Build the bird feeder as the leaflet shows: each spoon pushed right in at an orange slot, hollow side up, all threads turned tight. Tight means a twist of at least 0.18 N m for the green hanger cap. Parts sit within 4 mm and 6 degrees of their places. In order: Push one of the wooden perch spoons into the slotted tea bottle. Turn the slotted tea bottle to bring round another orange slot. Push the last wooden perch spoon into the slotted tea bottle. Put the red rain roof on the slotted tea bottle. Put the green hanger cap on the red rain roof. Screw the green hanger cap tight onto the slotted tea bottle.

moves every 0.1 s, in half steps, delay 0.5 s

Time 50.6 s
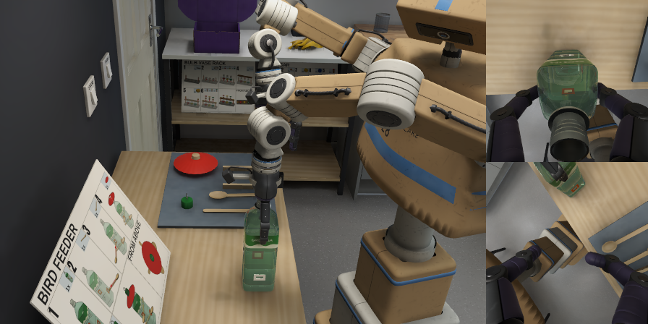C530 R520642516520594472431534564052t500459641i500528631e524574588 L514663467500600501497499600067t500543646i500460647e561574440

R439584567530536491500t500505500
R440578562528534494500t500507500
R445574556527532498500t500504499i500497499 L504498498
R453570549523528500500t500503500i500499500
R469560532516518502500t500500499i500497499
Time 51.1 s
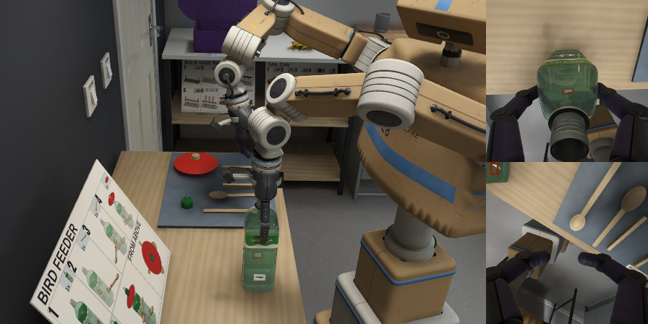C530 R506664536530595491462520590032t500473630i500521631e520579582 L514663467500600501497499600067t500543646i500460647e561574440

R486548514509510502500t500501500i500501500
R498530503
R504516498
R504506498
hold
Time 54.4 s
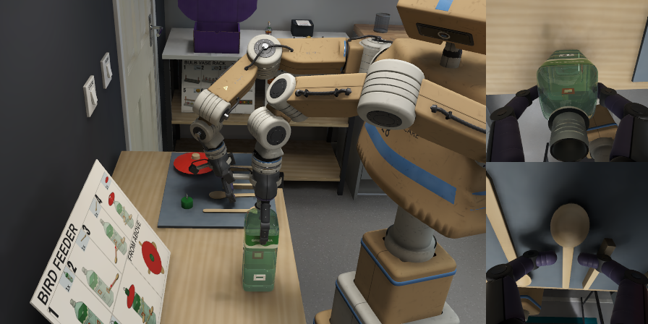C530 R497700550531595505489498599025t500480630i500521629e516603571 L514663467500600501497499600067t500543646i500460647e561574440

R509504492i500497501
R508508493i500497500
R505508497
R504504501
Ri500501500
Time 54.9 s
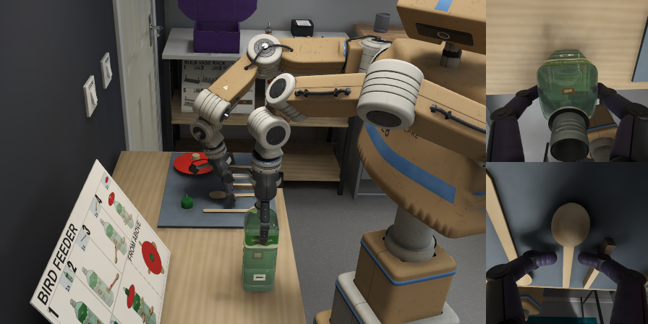C530 R497699550532595505489499599025t500480630i500521632e516603571 L514663467500600501497499600067t500543646i500460647e561574440

Ri500502500
Ri500503500
Ri500504501
Rt500505501i500496501
R504498498
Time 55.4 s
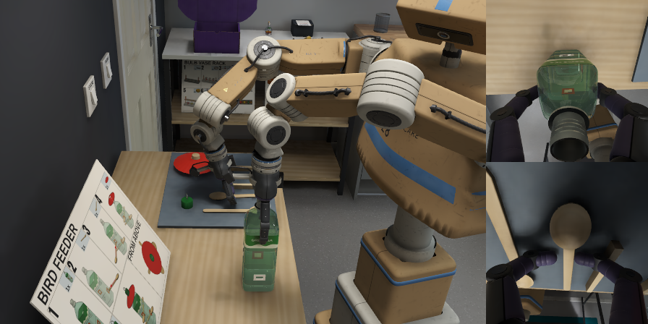C530 R498701549532595504489500599020t500480630i500516631e516604571 L514663467500600501497499600067t500543646i500460647e561574440

hold
Rt500504500i500495500
Ri500495500
Rt500499500i500499500
Rt500500499i500496498
Rt500501498i500496497
Rt500503499i500495498
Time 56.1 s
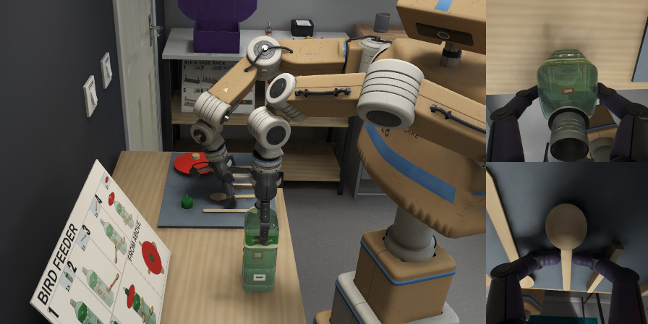C530 R498701549532595503489500599011t500485630i500513631e516604571 L514663467500600501497499600067t500543646i500460647e561574440

R504496498
R504494498t500502500i500497499
R504490498t500501500
R504484498 L504500498
R506476499i500497499
R506468499t500502499 L504502498
R505454497502504501500
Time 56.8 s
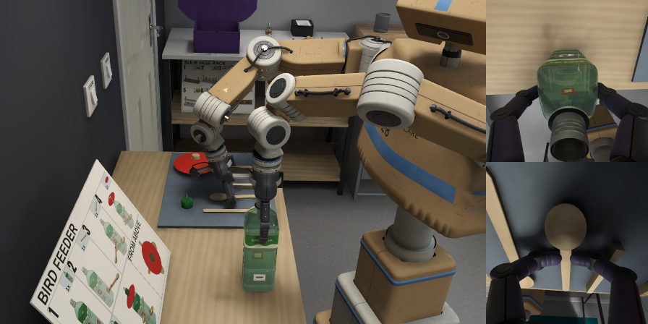C530 R498701549532595503489500599009t500485629i500511630e516604571 L514663467500600501497499600067t500543646i500460647e561574440

R506446492502510501500
R512452484503524505500
R517466475505540507500
R521480471504550508500
R522488466504556508500
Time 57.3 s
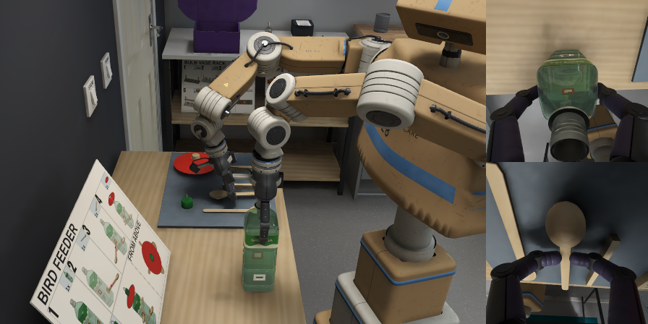C530 R498696549532595503489500599009t500485630i500511630e516599573 L514663467500600501497499600066t500543646i500460647e561574440

R524492463502560507500
R524494460502564507500
R525494459501566506500
R525494459499564504500i500497499
R524492460498562503500t500503499i500496499
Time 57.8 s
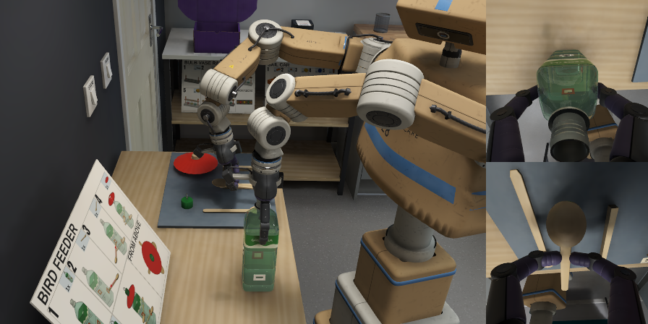C530 R501687543526597497521498598009t500486630i500511630e517596582 L514663467500600501497499600066t500543646i500460647e561574440

R523494465496560502500i500496498
R522494463494560501500i500495498
R524494460494564498500t500504498
R524494460493562497500
R522498459493556497500
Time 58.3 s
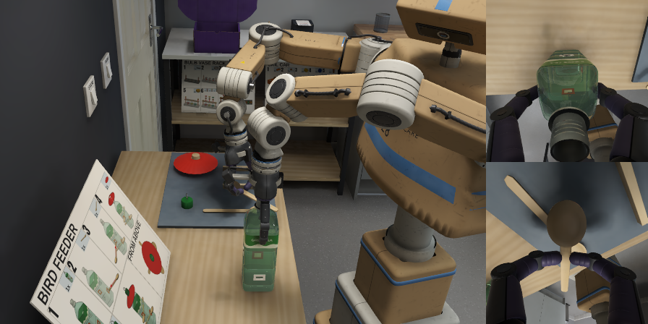C530 R506686532515598486571499570008t500486630i500511630e518600588 L514663467500600501497499600066t500543646i500460647e561574440

R518504455493544497500
R515512453494530498500e494510469
R509516456496516499500t500503498e493508464
R504516463t500503499e495514465
R503512474t500502499i500496498
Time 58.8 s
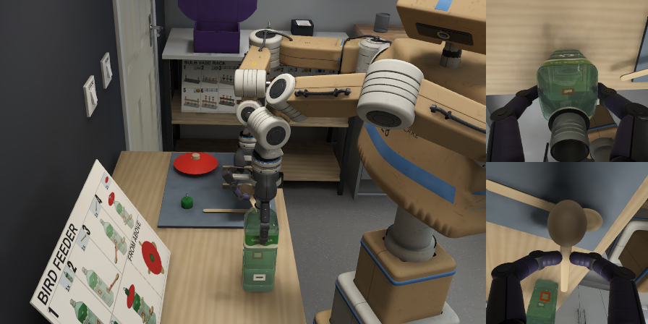C530 R511685522505597475598501522008t500486630i500511631e518605590 L514663467500600501497499600066t500543646i500460647e561574440

R502506484
R503502493
hold
hold
hold
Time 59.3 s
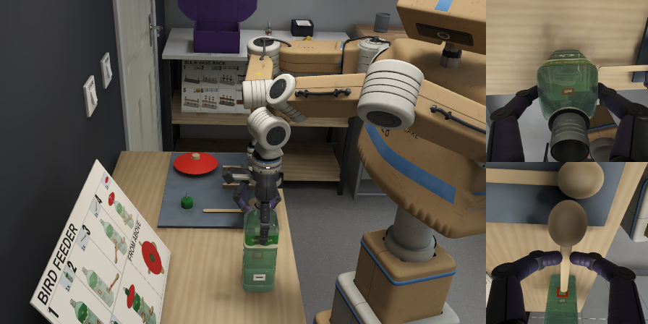C530 R513689511501596471600500503008t500486630i500511631e517608582 L514663467500600501497499600066t500543646i500460647e561575440

hold
hold
R501498498
R500498500
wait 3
R502496497503500500500
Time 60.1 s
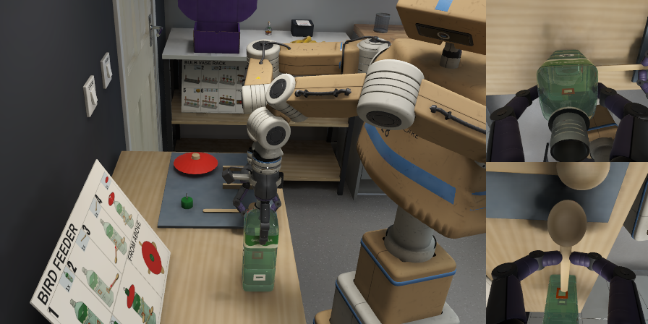C530 R513690510501596471600500503008t500486630i500511631e517608582 L514663467500600501497499600066t500543646i500460647e561575440

R502496491504500501500
R500494487507500501500
R499494482509500502500
R500494474509500502500
R501494467506500502500
R502498458
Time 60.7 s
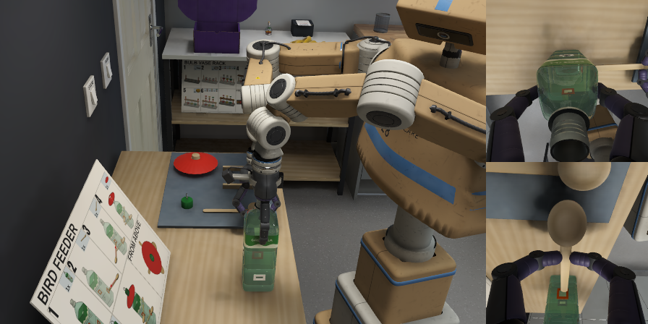C530 R513690510501596472600500503008t500486630i500511631e516608580 L514663467500600501497499600066t500543646i500460647e561575440

R504500450
R505502443
R505502443
R504502450
R505500458
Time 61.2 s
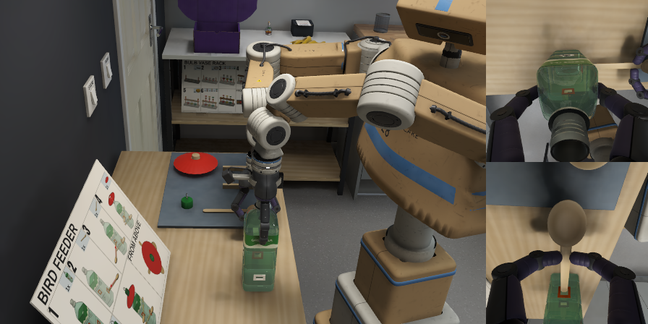C530 R512690503500597478600501503008t500486630i500511631e516606569 L514663467500600501497499600066t500543646i500460647e561575440

R504498470
R502498481
R502500491497500500500
R502502497494500501500
R502502497493500499500
